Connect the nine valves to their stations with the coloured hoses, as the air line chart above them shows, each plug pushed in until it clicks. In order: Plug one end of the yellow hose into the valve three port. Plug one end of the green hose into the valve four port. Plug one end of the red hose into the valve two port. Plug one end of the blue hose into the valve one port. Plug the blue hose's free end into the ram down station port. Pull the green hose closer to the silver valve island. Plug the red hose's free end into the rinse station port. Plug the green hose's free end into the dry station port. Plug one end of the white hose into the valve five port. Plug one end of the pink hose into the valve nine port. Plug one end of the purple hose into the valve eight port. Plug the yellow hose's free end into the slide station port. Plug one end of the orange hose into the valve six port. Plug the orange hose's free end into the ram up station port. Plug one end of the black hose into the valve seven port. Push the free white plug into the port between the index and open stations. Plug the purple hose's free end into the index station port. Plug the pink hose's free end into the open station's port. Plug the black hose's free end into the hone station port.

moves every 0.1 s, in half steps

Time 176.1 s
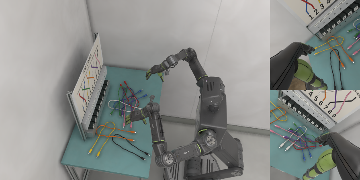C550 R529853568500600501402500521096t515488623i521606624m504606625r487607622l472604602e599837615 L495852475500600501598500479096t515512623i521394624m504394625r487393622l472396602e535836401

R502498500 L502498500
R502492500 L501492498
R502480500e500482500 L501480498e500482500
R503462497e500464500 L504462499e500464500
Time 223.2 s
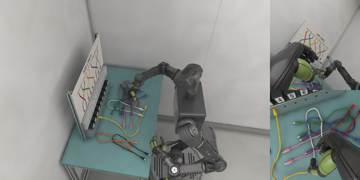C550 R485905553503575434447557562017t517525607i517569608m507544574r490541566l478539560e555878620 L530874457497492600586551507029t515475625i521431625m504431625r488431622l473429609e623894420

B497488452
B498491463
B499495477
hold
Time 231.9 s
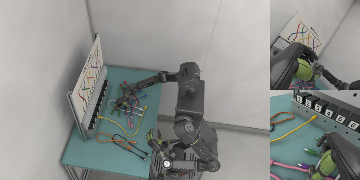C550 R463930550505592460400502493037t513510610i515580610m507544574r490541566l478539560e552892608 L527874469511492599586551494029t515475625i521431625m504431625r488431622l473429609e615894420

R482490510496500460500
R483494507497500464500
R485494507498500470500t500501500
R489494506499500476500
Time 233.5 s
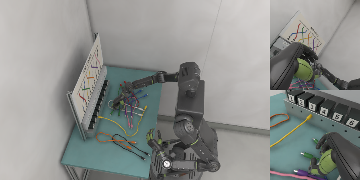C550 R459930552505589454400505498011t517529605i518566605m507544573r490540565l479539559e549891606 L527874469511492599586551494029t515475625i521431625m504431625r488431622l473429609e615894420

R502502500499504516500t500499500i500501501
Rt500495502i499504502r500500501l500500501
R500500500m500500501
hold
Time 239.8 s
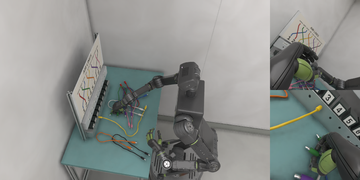C550 R456940550500600501400500500007t517531607i518563608m506543574r490540566l479539560e542893596 L526874469511492599586551495029t515475625i521431625m504431625r488431622l473429609e615894420

Rt500501500i501495500
Rt500498500i501495500
Rt500502498i500497498
Rt502514493i502488493m500500498r500500498l500500498
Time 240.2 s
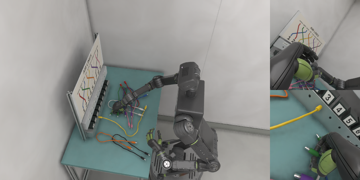C550 R456940550500600501400500500005t517531606i519558607m506543574r490540566l479539560e542893596 L526874469511492599586551495029t515475625i521431625m504431625r488431622l473429609e615894420

Rt503523486i504482487m500500497r500500497l501500497
R500500500t504524485i505480485m500500497
Rt503523486i505478485m500500497r500500497l501501497
R500496500t503523487i505478486m500500497r500500497
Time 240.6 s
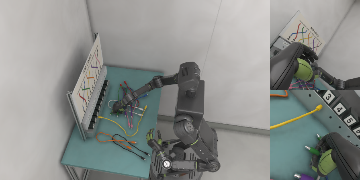C550 R456940550501600501400501500000t518536604i519557606m506543570r490540563l479539557e542893596 L526874469511492599586551495029t515475625i521431625m504431625r488431622l473429609e615894420

R500490500m500500497l500500498
R500484500i505478485m500500497r500500497l500500498
R500476500
R500472498i505477483m500500497r500501497l500501498
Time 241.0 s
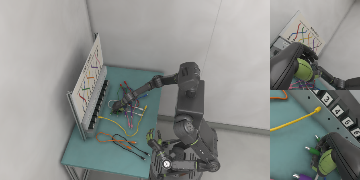C550 R456937550501600501400501500000t517536605i519557607m506544567r490540559l479540554e541892596 L526874469511492599586551495029t515475625i521431625m504431625r488431622l473429609e615894420

R496472489
R489476478
R481486465m500501498r500501498l500501498e468482482
R478496462
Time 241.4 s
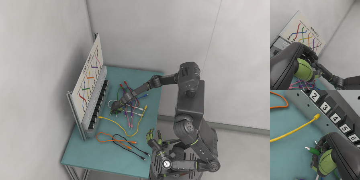C550 R453933545501600501400501500000t517536605i519557607m506544564r490541557l479541552e537889594 L526874469511492599586551495029t515475625i521431625m504431625r488431622l473429609e615894420

R481506465
R486514472m500501499r499501499e481492477
R493520483e486490491
R497522495500500500500e493494497
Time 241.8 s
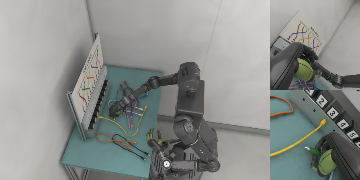C550 R450936539501600501400501500000t517536605i519557607m506545563r490542556l478541551e532887590 L526874469511492599586551495029t515475625i521431625m504431625r488431622l473429609e615894420

R500520500
R502514502
hold
hold
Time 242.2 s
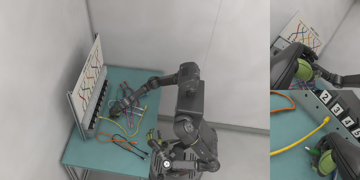C550 R450939539501600501400501500000t517536605i519557607m506545562r490542556l478541551e532888589 L526874469511492599586551495029t515475625i521431625m504431625r488431622l473429609e615894420

R500498502
hold
hold
Rt503517491i503482488
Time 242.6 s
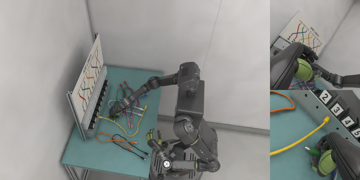C550 R450939539501600501400501500000t517536605i519557607m506545562r490542556l478541551e532888589 L526874469511492599586551495029t515475625i521431625m504431625r488431622l473429609e615894420

Rt501506497i501493496
Rt500499500i500501500
Rt500497500i499503500
Rt500495500i500504500
